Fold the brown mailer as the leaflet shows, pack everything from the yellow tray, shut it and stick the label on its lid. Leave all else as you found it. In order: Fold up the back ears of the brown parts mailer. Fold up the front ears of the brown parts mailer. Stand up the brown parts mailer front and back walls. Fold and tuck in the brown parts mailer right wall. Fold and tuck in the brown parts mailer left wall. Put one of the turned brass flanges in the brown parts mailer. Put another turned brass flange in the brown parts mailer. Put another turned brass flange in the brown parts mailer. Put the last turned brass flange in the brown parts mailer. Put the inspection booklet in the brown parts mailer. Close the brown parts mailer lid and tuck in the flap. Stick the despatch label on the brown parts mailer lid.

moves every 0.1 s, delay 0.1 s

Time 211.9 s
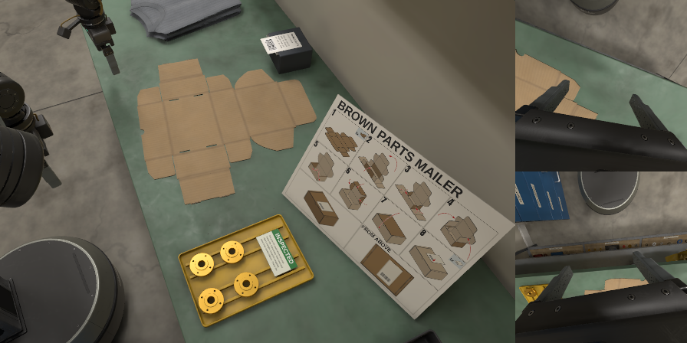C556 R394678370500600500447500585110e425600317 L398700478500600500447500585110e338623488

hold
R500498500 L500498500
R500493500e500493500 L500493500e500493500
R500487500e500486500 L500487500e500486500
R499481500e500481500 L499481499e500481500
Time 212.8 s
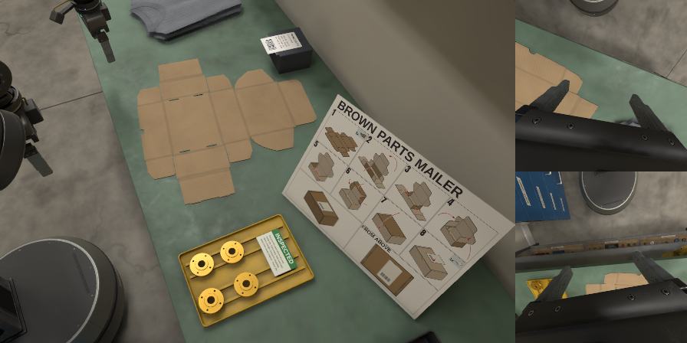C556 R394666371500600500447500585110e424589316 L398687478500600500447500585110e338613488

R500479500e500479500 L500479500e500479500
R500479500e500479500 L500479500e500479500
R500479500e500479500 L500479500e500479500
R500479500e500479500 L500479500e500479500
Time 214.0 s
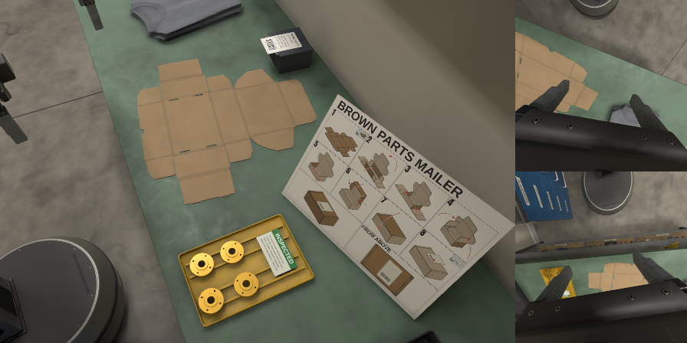C556 R394640371500600500447500585110e424563316 L397661478500600500447500585110e338586488

hold
L500500500
hold
hold
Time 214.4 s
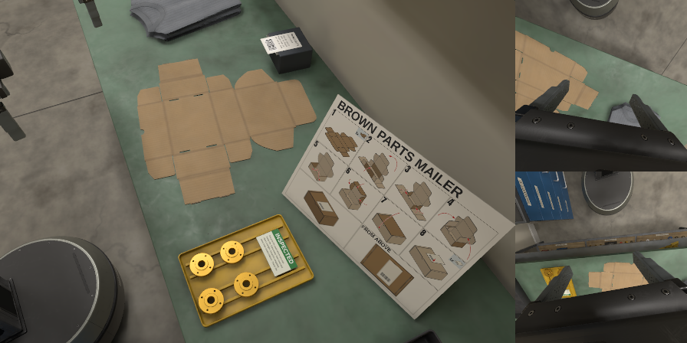C556 R394639371500600500447500585110e425560317 L398660478500600500447500585110e338584488

R499499499
B503500498
B513500493
B528500485
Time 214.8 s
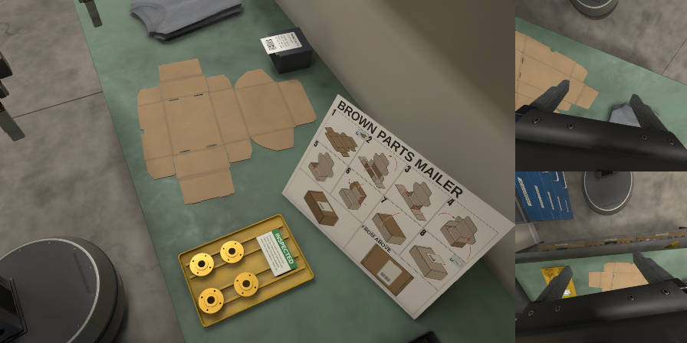C556 R394638370500600500447500585110e425560317 L398660478500600500447500585110e339584488

B542499478
L508504502 B551499472
B556498470
B557498470
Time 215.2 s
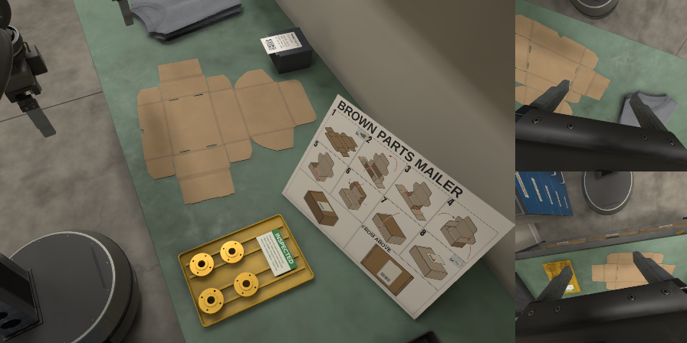C556 R411639373500600500453500588110e436560317 L423660481500600500453500588110e360584494

B551499473
B539499480
B525500486
L494497500
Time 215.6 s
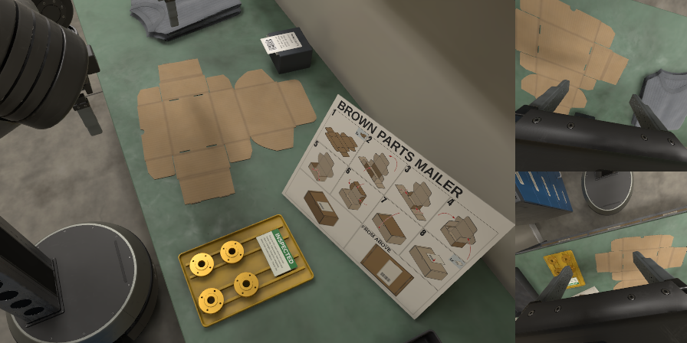C556 R430639375499600500460500592110e451560317 L450661481499600500460500592110e389584499

hold
L495497499
hold
hold
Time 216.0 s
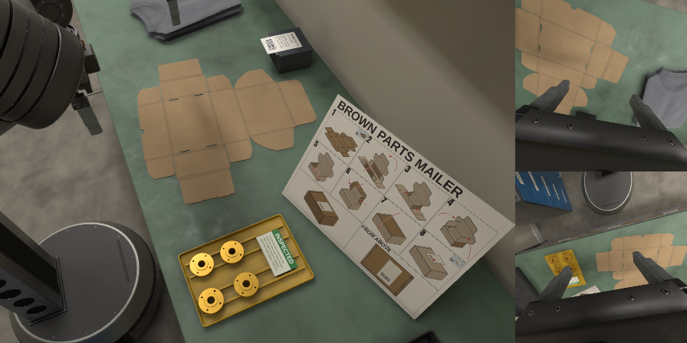C556 R429638374500600500460500592110e453560317 L449659481500600500460500592110e393584499

hold
hold
hold
hold
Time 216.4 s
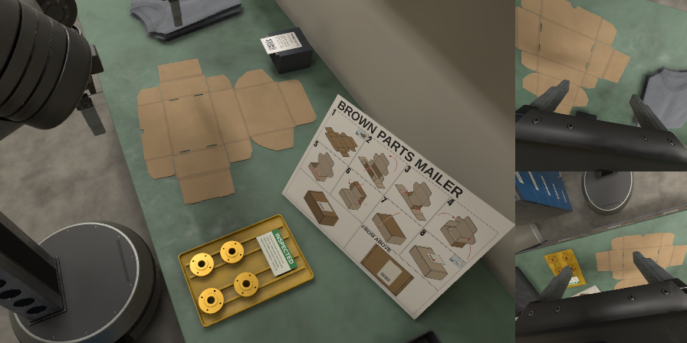C556 R431639375500600500460500592110e453560317 L450660481500600500460500592110e393584499

hold
R503502501500503500460 L501502500500503500460
R512513505500516501460e498497502 L505510503500517501460e503492492
R522525510500531503460e500499505 L507518505500531503460e506486484
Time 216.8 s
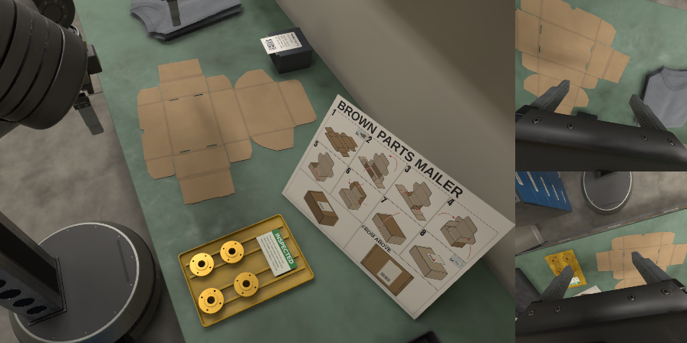C556 R431639375500600500464500593099e453560317 L450661481500600500464500593102e393584499

R527530512500540503460e508511507 L508520507500539503460e510491482
R529531512501541503460e515523507 L508521507499540503460e511501485
R529531512501541503460 L509522507500541503460
R529531513501541503460 L509522507501541503460
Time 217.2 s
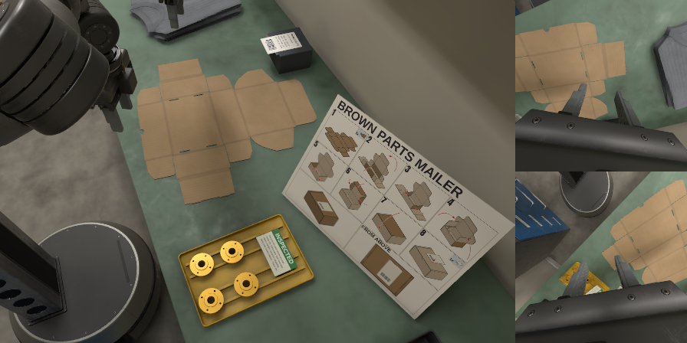C556 R442652380496600501519499598041e456564320 L453669484495600501519500598044e396581493

R528531513502541502466 L508521507501540502463e513514489
R528531513503541502500 L508521508501541502500e512517492
R528531513503541501500 L508521508502541502500e511517492
R529532513503541501500 L509521508503541502500e510519493
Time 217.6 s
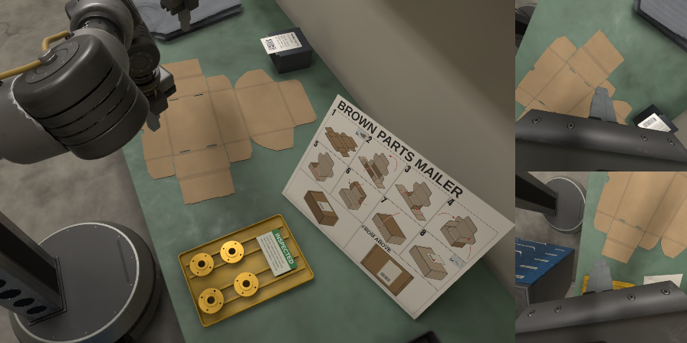C556 R454665385494600507571499571000e462576322 L457678487493600505571501570000e402586488

R530531513503541501500 L509522507503541501500e507518497
R530531513503541500500 L510522507503541501500e505517499
R530531513503541500500 L510521508503540500500e504519502
R530531513504541499500 L510521508503540500500e501520506
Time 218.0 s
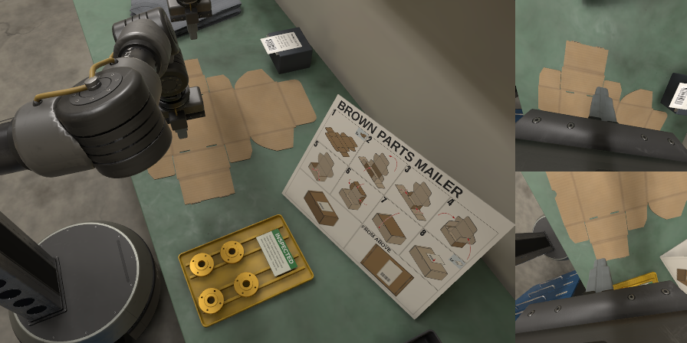C556 R466678391498599513598499519000e467588324 L461688490497599513598501518000e405594486

R530531513504541499500 L510521508503541499500e499518509
R530531513503541498500 L510521507503541499500e498518510
R530531513503541498500e504531515 L510522506503541499500e496520512
R530530512503541498500 L511522507503540498500
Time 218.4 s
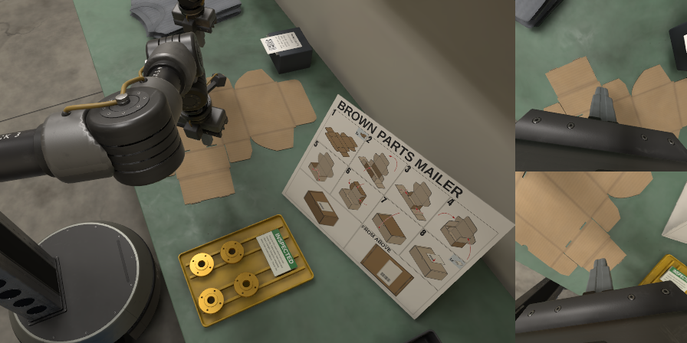C556 R479691396508599515592498460000e469600328 L465697493506598516591501460000e405602489

R530530511503541497500 L511521506503540498500
R531531511502541497500 L511521505502541498500e494514512
R530531511502541497500 L510521505502541497500e491519516
R528529510502539496500 L509520506502538497500e493516513
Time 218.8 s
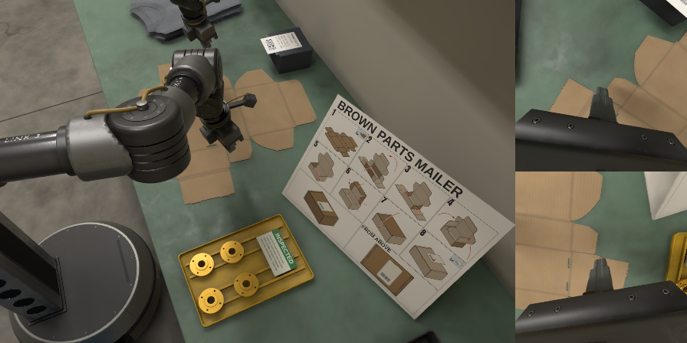C556 R492704401519598510554498416000e469612337 L470706495517598513553502415000e404608493

R517518507501525497500 L506513503501524498500e497508507
L503503501500509499500e499503504
R500501499
hold
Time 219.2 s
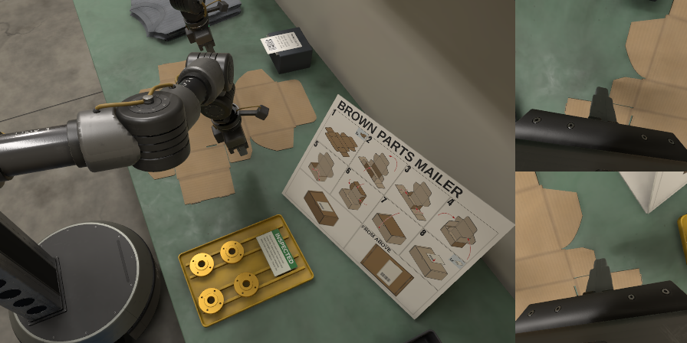C556 R498711403523597505527498404000e467620346 L472711497523597508527502404000e402613496

hold
hold
R500500502 L500501501
hold
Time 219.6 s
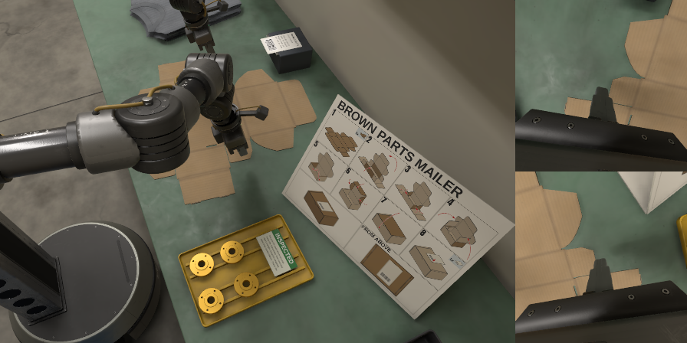C556 R498711403524597505527498404000e467620346 L472711497523597508527502404000e402613496

L500500500
R500500500
hold
hold
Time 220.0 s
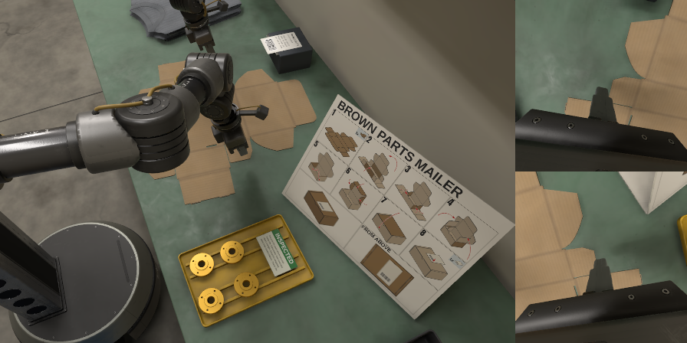C556 R498711403524597505527498404000e467620346 L472711497523597508527502404000e402614496

R500515499 L500515498
R501529499 L501528497
R501530498 L501530497
R501520500 L502521499e499520497
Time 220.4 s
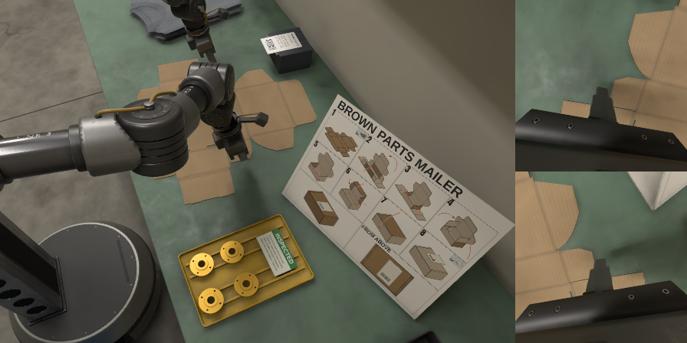C556 R498718403524597505527498404000e467624347 L472718496522597508527502404000e403618494

R500513501 L500513500
R498509501 L499509500
R499507501 L500507499
R500507500 L500508498
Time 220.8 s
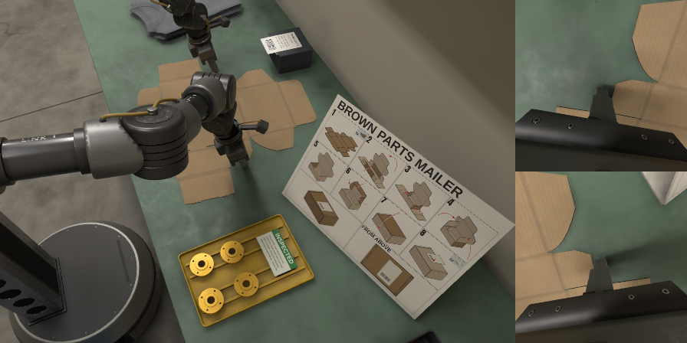C556 R498724403524597505527498404000e466628348 L472724496523597508527502404000e403624493

R500505500
hold
hold
R500503501 L501503497
R499501503 L501501495
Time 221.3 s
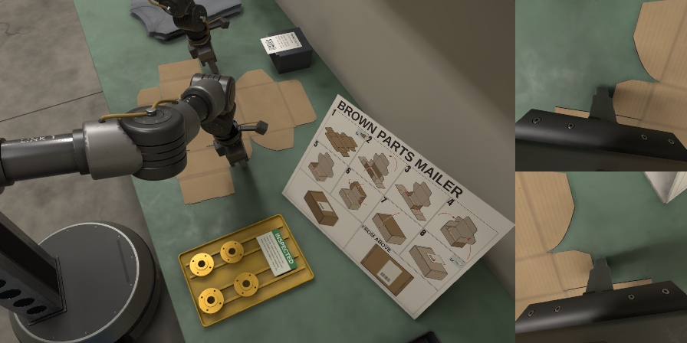C556 R498724403524597505527498404000e466629348 L472724496523597509527502404000e403625492

R499501505 L502501493
R498501506 L503501492
R498501507 L503501492
R499501506 L502501492
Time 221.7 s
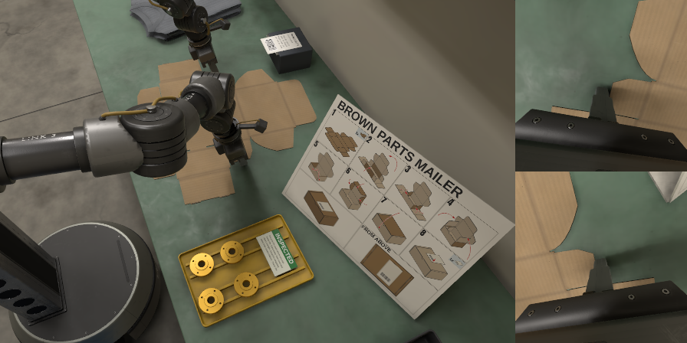C556 R498724405524597504527498404000e465629350 L473724494522597509527502404000e404625492

R499500505 L501500495
R499498503 L501498497
R499494504 L502494496
R499489504 L502489496
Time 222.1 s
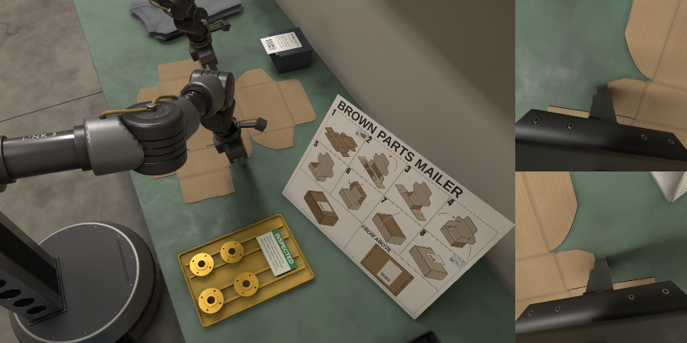C556 R498724405524597504527497404000e465629351 L473724493522597509527503404000e404625491

R498484506 L501484493
R497480509 L502481491
R496480512 L503481489
R496484512 L503484488
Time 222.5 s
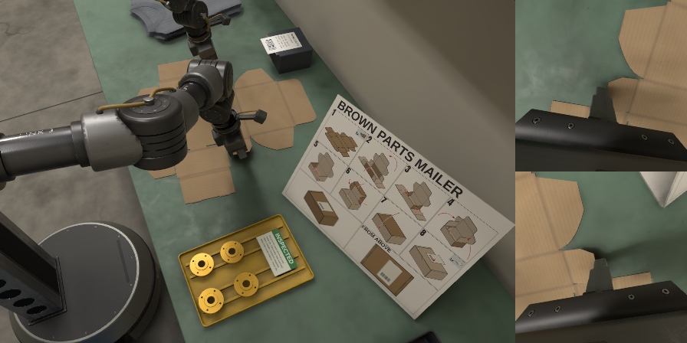C556 R497717407524597504527497404000e465626351 L474717491522597509527503404000e404621492

R497490511 L503489490
R498496507
R501506496 L499506504
R504514486 L496515514
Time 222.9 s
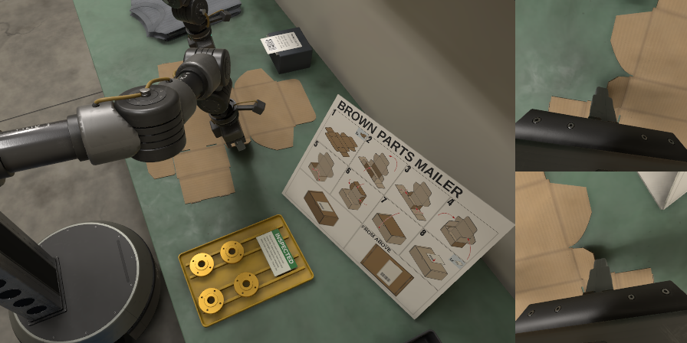C556 R496713409524597504527498404000e465623353 L474713489523597509527503404000e405618491

R504519484 L496519516
R504517488 L497517513
R501510494 L498510506
R500503497
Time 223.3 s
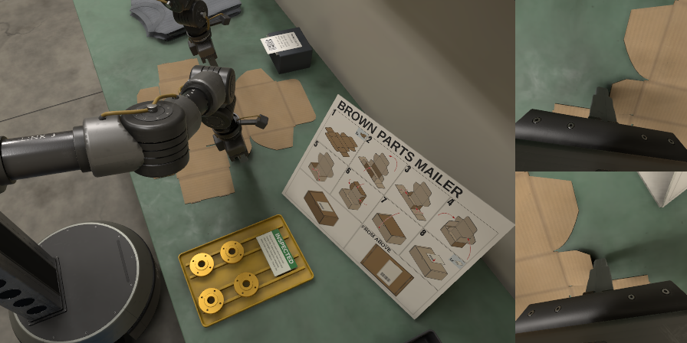C556 R498721404524597505527498404000e466627348 L473721495522597508527502404000e403622493

hold
hold
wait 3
R500499499 L500499500
hold
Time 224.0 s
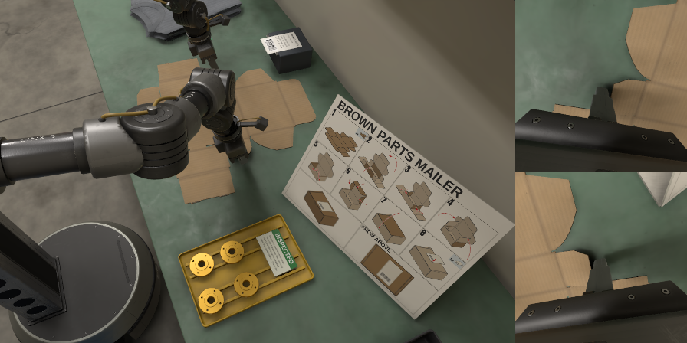C556 R498721404524597505527498404000e466627348 L473721495523597508527502404000e403623493

hold
hold
R500504505504500501500 L501504498496500499500
R500508509507500502500 L502508496493500498500
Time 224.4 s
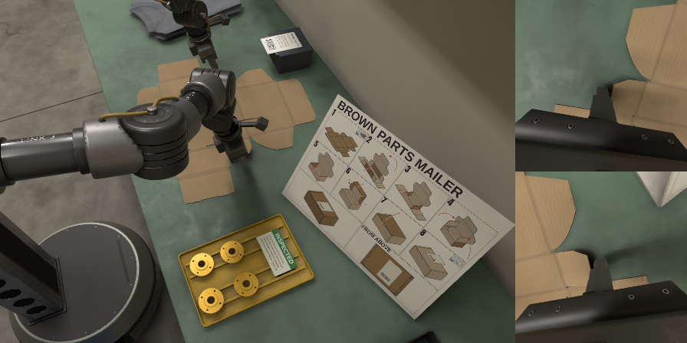C556 R498721404524597506527499404000e466627347 L473721494523597508527501404000e403623493

R500508509 L502508495495500498500
R499504508504500501500 L502504494496500498500
R497498508514500504500 L502498492486500496500
R497493509525500507500 L502492491475500493500
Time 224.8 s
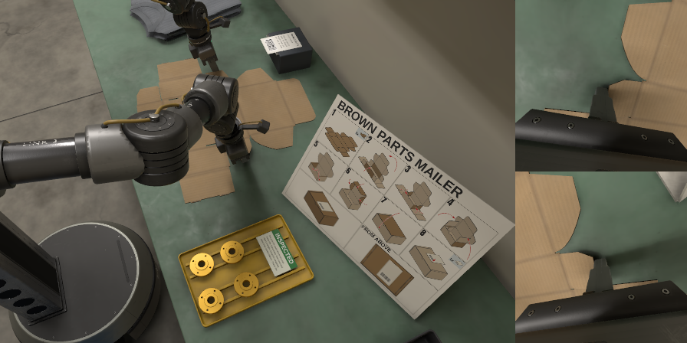C556 R498723407521597514527508404000e466630346 L474723493526597499527492404000e402626495

R497491510528500507500 L503490490473500493500
R496493510524499506500e500513456 L503492490476501494500
R497494509522499506500 L503494490478501494500
R497493510520500506500 L502495492480500494500
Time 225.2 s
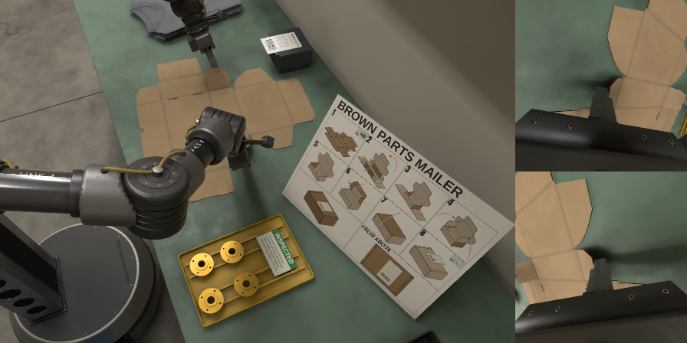C556 R497720410512587548525544414000e468635326 L475719489534587465524456414000e394630504

R495488512514500504500 L502489489487500496500
R492482516 L502482481494500498500
R491481521498500499500 L504481475502500500500
R492485526491500497500 L506486473509500502500
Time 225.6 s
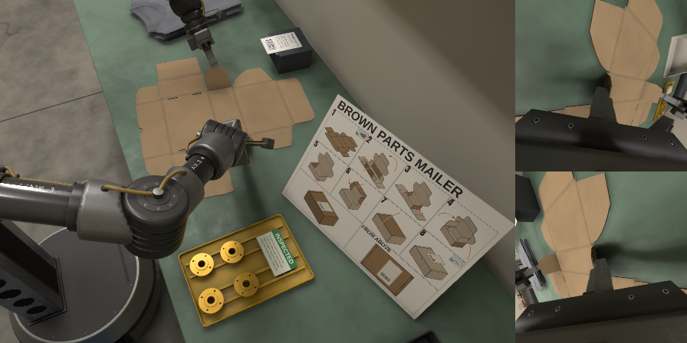C556 R495715416508579561522558422000e467638319 L476714483538579452522442422000e390633507

R492493531487500496500 L509493470513500504500
R492501533487500497500 L509502469513500504500
R492512531491500498500 L508511469508500502500
R492519526 L507519472503500501500
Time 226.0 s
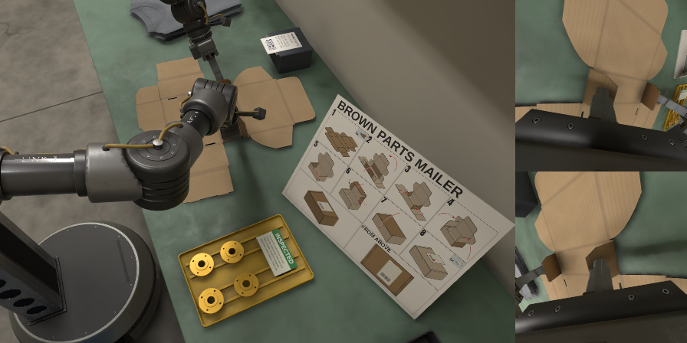C556 R491713429511587548525544414000e468632336 L479713471535587466524456413000e396627502

R494522518 L504522480
R496520511 L503520488
R499513505 L501513495
R499506502
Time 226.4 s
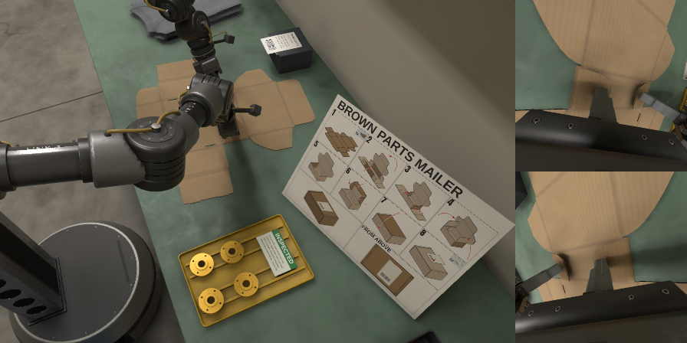C556 R489721436512588546525542413000e464637348 L481721463534588467525458413000e401632495

L500501500
R500502500
L500502500
R500503501
L500502500
R500502501 L500501500
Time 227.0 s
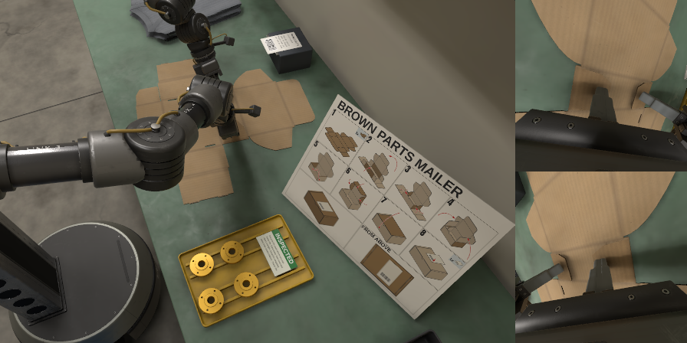C556 R489722436512588546525542413000e464638349 L481722463535588467524458413000e401633494

R500494500 L500494500
R500485499 L500484501
R501475496 L499474505
R501470491 L496470508
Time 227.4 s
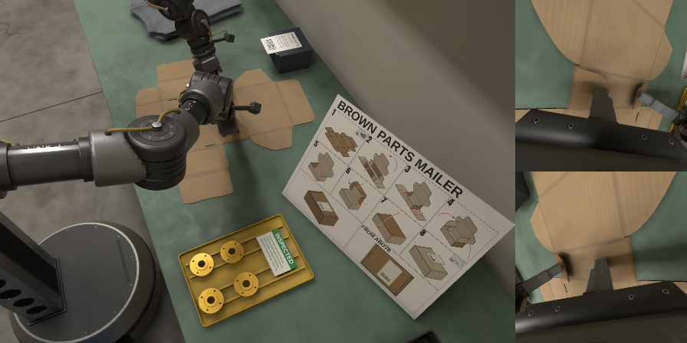C556 R489718436512588546525542413000e464636348 L481717464534588467525458413000e401631495

R498469485e509478483 L491470511e493476517
R493474479497500501500 L483474513502500502500
R480483471492499501500 L468483514507501505500
R467493465487498501500 L454493514511502508500
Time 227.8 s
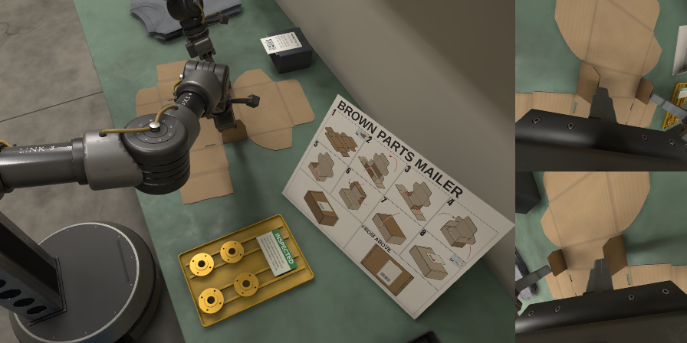C556 R487706429512589544525540412000e468627341 L476706468533589469525460412000e397621502

R459502460484498501500 L444501515512502509500
R457508459484499502500 L442508514512502509500
R459514460485499502500 L444515514512501509500
R462519461487499502500e499502503 L448520513511501508500
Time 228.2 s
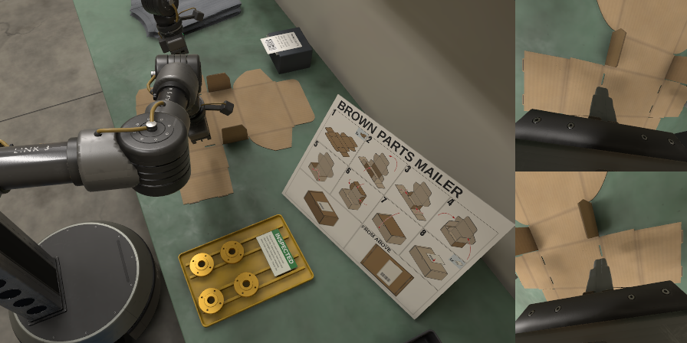C556 R470707412510596524526521406000e469623337 L453707474521596485527479406000e390614510

R464523462488499501500 L450523513509501508500
R465524464489500501500e499502506 L451523513508501507500
R463525464489500502500e498503510 L450524513508500507500
R467521466489499502500e498506509 L454521513508500506500
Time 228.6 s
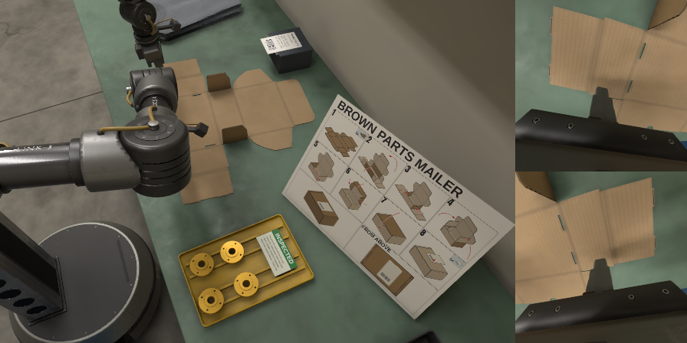C556 R456717396509599508526506404000e469624338 L432716480511599498527495404000e385615515

R479513478493499501500e498506507 L472513508505500504500
L490505502
hold
hold
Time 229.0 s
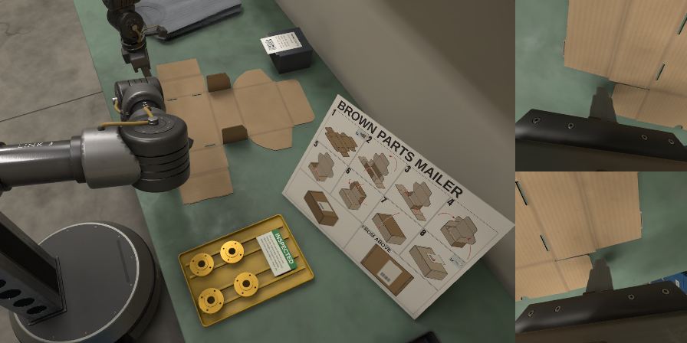C556 R448721389508600501527498404000e468626340 L422721482507600503527501404000e382618517

hold
hold
R499500500
R499500500
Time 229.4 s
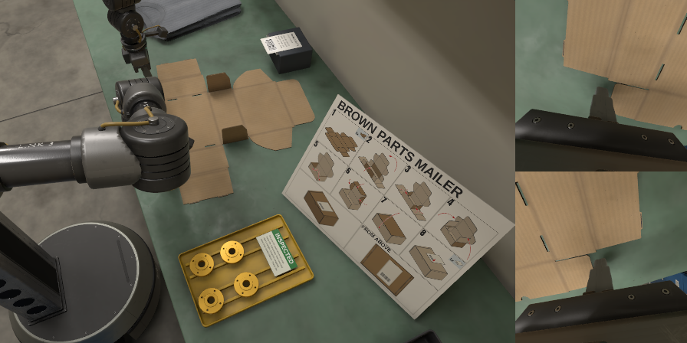C556 R448721389507600500527498404000e468626340 L422721482506600503527501404000e382618516

hold
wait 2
R498504501 L499504498
R497508502 L499508497
R497509503 L499510496
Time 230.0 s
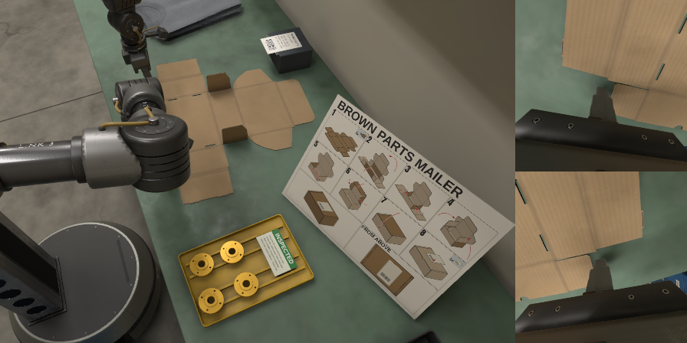C556 R448722389507600500527498404000e468626341 L422722482506600503527501404000e383618516

R497508503 L500508496
R497505504 L500505495
R498502505 L500502495
R498501506 L501501494
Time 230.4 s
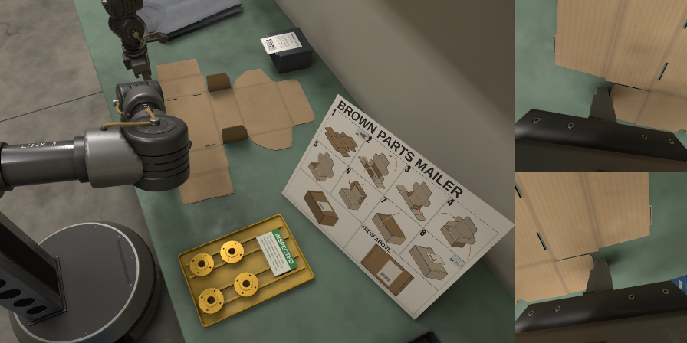C556 R446725391507600500527498404000e467629343 L422725480506600504527502404000e384621515

R498501506 L502501494e505498496
R499500504 L502500495
R500498503 L501498496
R500494503 L501494496
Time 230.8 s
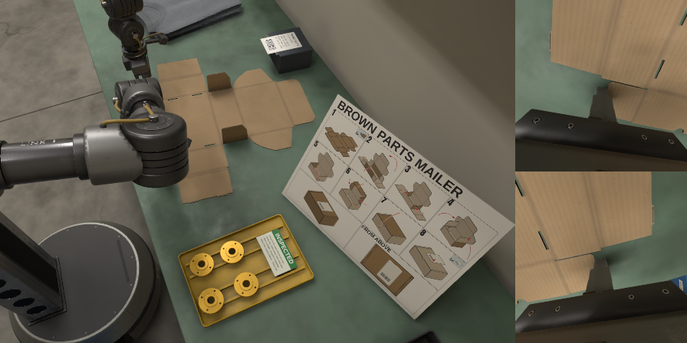C556 R446725392507600500527498404000e467629344 L422725479506600504527502404000e385620514

R499489504e501485504 L502489495
R498484506e500477509 L502484493
R497481509e500476509 L502481491
R496481511e499483508 L503481490
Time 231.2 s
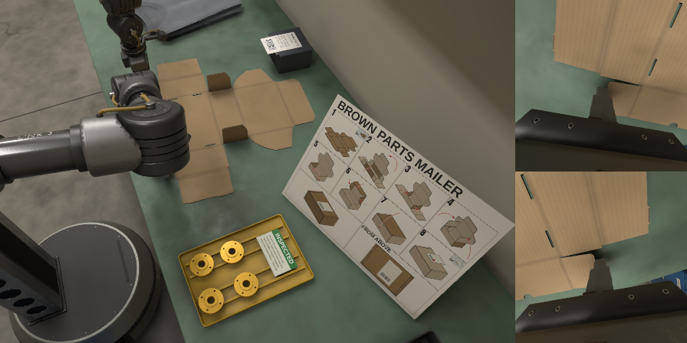C556 R446720392508600499527497404000e467623346 L422720478506600504527502404000e386618514

R496483512 L504484489
R497489510 L504489490
L502495494
R501506495 L499505505
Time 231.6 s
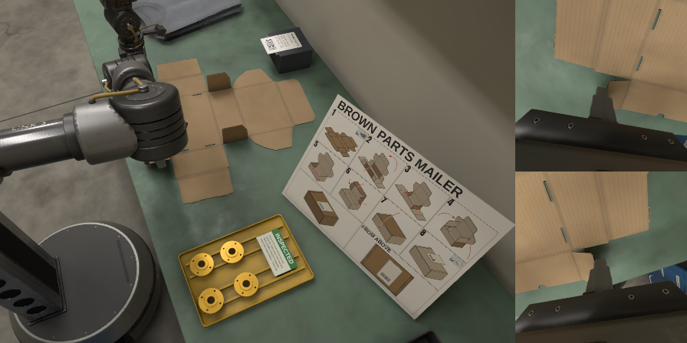C556 R445714396508600500527498404000e466618349 L423714475506600504527502404000e387613513

R504514486 L497514514
R505518484 L496519516
R504516488 L497516512
R501510493 L498510506
